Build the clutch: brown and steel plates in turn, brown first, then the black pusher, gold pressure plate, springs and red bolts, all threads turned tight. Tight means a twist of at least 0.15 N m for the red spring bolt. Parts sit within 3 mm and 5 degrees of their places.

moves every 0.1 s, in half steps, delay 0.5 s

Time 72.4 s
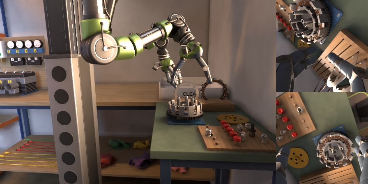C512 R553532451499599489411504545126t500425646i512574647m488574647e467498419 L549543505536582456479553582021t500520646i512482646m488482646e448492537

L519494526538526497500
L519498524536524497500
L517500520534522498500
L510500513524514499500
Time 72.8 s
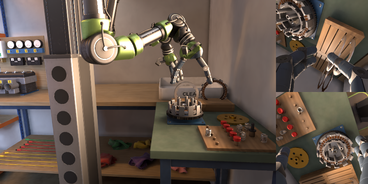C512 R553532451499599489411504545126t500425646i512574647m488574647e467498419 L553539512531590471493533594021t500520646i512482646m488482646e454494537

hold
hold
L498500500
hold
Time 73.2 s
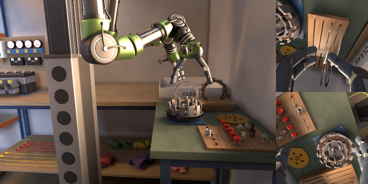C512 R553532451499599489411504545126t500425646i512574647m488574647e467498419 L556538517529595487509510599021t500520646i512482646m488482646e458495537

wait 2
L510504499502500512500t500498499
L522510497503500522500t500492497i500505498m500505498
L528518496501502526500t500496500i500503500m500503500
L524524495501502522500t500495498i500504499m500504499
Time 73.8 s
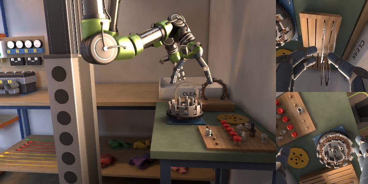C512 R553532451499599489411504545126t500425646i512574647m488574647e467498419 L557538519529595494513503599021t500520646i512482646m488482646e460496538

L514528496502500514500t500488495i500510497m500510497
L506528497t500499500i500501500m500501500
L500520498500500502500t500493498i500505499m500505499
Lt500488495i500510497m500510497
L498502500t500506503i500497502m500497502
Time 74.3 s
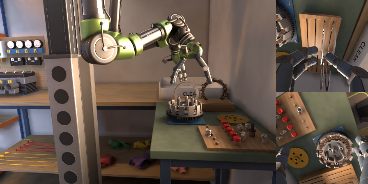C512 R553532451499599489411504545126t500425646i512574647m488574647e467498419 L560540518520598495513503599013t500514644i512484645m488484645e467497534

Lt500510504
Lt500512504i500494502m500494502
Lt500505502i500497501m500497501
hold
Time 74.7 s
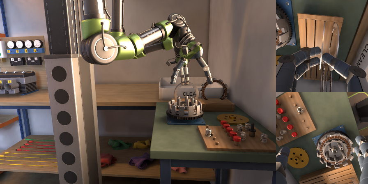C512 R553532451499599489411504545126t500425646i512574647m488574647e467498419 L562545518513599495513503599003t500509643i512489645m488489645e472498532

Lt500500501i500502500m500502500
Lt500495500i500505500m500505500
Lt500494500i500505500m500505500
Lt500494500i500505500m500505500
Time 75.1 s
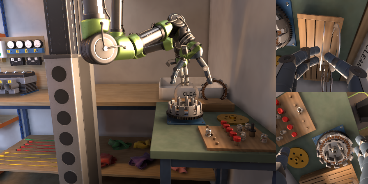C512 R553532451499599489411504545126t500425646i512574647m488574647e467498419 L562545518513599495513503599010t500514645i512487646m488487646e472498532

Lt500494500i500505500m500506500
Li500505500m500506500
Lt500493496i500505497m500505497
Lt500483490i500512493m500512493
